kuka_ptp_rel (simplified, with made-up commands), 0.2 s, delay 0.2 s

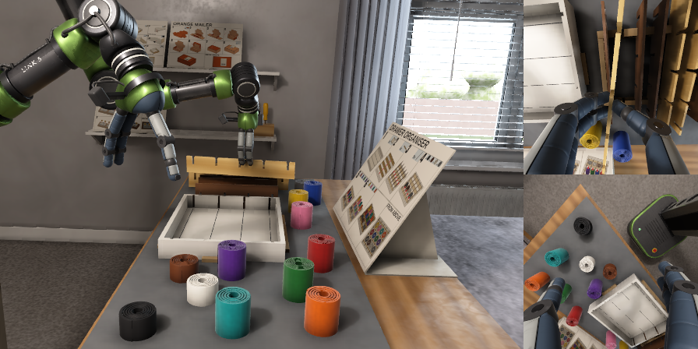R joints -3 -10 134 -23 -91 -149, 416 -247 243, 0 0 -100, -82 58 0, 126, tips 0 -75 146, 12 74 147, -12 74 147. L joints 2 17 85 -37 -93 -106, 578 302 139, 0 -4 -100, 16 99 -4, 0, tips 0 8 145, 12 -8 146, -12 -8 146. Torso joints 738. Base. Camera 607 -985 415, 1 97 -24, 100 0 4

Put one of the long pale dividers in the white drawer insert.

R: PTP_REL {A1 -0.04, A2 -0.01, A3 0.05, A4 -0.02, A5 -0.04, A6 0.02}
L: PTP_REL {A1 -3.00, A2 -0.06, A3 0.06, A4 0.71, A5 2.67, A6 -3.95}
